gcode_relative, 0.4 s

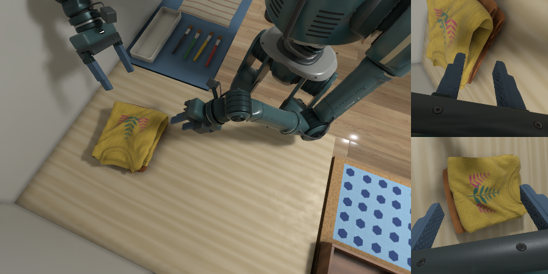R 518 -267 227, 14 56 -82, 82 40 41, 97. L 475 -92 116, 42 -61 -67, -39 55 -74, 36. Base. Camera 631 146 684, -29 -25 -93, -68 74 1

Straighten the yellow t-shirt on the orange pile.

T1 G91 G1 X-9.1 Y-22.2 Z-26.9 A0.1 B-9.1 C-3.8 S84.8
T2 G91 G1 X-2.7 Y-4.2 Z-9.2 A-1.1 B-0.5 C-1.0 S42.8
